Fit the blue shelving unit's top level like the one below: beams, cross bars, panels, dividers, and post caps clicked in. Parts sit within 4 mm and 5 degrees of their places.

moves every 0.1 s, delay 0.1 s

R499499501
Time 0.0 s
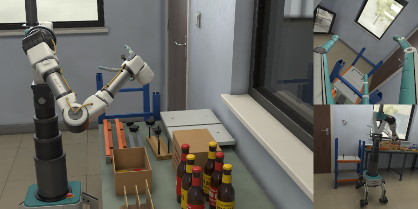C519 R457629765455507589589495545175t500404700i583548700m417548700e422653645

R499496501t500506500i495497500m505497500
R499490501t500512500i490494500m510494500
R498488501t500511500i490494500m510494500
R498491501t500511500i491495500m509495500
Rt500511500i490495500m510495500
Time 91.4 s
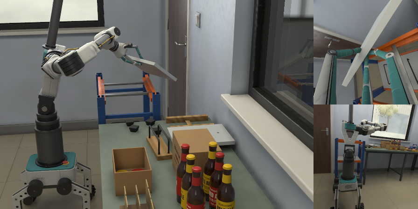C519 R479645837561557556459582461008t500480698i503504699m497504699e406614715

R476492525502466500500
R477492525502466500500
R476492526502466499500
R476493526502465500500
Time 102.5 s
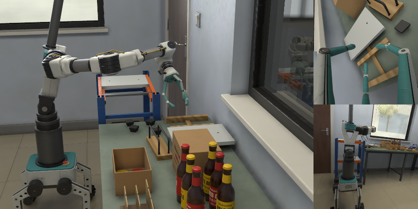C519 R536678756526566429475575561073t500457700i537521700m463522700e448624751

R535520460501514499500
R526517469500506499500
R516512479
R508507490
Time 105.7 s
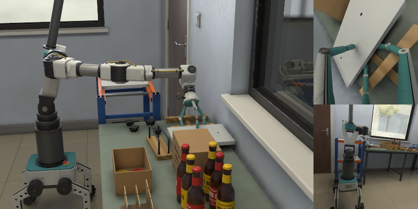C519 R552705732510569429490572569073t500457700i537521700m463522700e457639766

R498496504487500498500t500502500i498499500m502499500
R497493507483500497500t500505500i496497500m504497500
R497491508482500497500t500510498i487492497m512492497
R497490508486500498500t500524494i470482491m530482491
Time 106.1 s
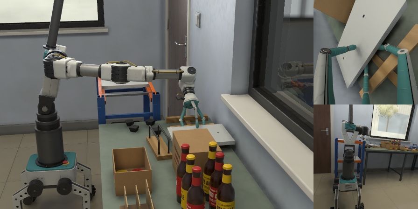C519 R552704732511560421492580560065t500462699i533520700m467520700e457640768

R497489506t500537488i454472480m546472480
Rt500534488i460476481m540476481
R497493503t500489505i523508508m477508508
Rt500486506i530510509m470510509
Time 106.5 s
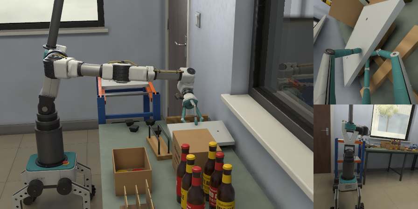C519 R551701733512550414493587549013t500480695i504508692m496508692e458640771

Rt500489504i515502507m485502507
Rt500499500i497496500m503497500
Ri492495498m507496498
Ri492495498m507496498
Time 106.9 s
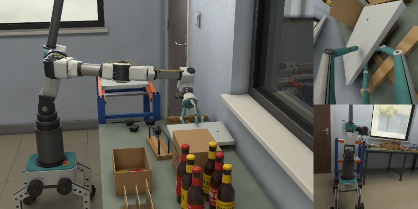C519 R551700733512550414493587549045t500468700i523514701m476514701e458640771

R499498501
Rm504497500
Ri495496500m504497500
Rm504497500
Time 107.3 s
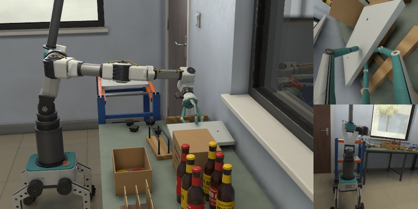C519 R551700733512550414493587549035t500470700i517511700m482511699e458640771

Ri495496500m505497500
Ri494496499m505497500
Ri494496499m505496500
Ri494496499m505496499
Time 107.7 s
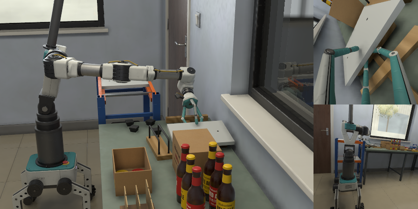C519 R552701733512550414493587549028t500470700i513508700m487509700e458640771

Ri495496499m505496499
Ri495496500m505496500
Ri495496500m505496500
Ri495496499m505496499
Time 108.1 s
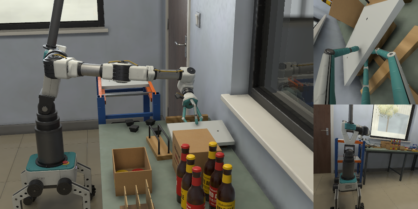C519 R552701733512550414493587549021t500470700i508506700m492506700e458640771

Rt500508498i490493495m510493495
Rt500525492i471482483m529482483
Rt500538485i455474469m545474469
Rt500541483i451471464m549472464
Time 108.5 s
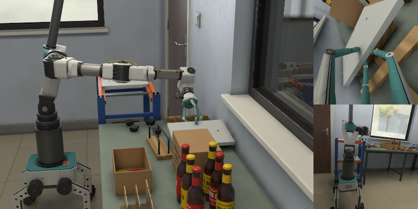C519 R552701733512550414493587549010t500476697i503503699m496503699e458640771

Ri452471464
Rt500537485
Rt500537485
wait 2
R498493499
R498488498501500500500
R498481495502500500500
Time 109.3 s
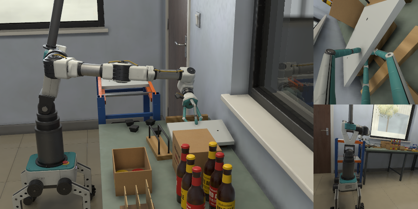C519 R552700733512550414493587549008t500478696i503503699m496503699e458640771

R498476493503500500500
R499472491503500500500
R499471490
R500471489502500500500
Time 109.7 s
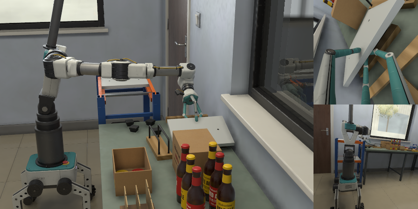C519 R552694731512552416493585552007t500478696i503503699m497503698e457636768

R500473488
R500477489501500500500
R499482491
R499488495
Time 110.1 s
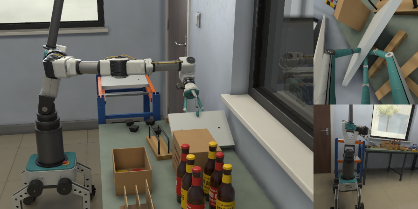C519 R552686727512554417493584554007t500478696i503502698m497502698e456632766

hold
hold
hold
hold
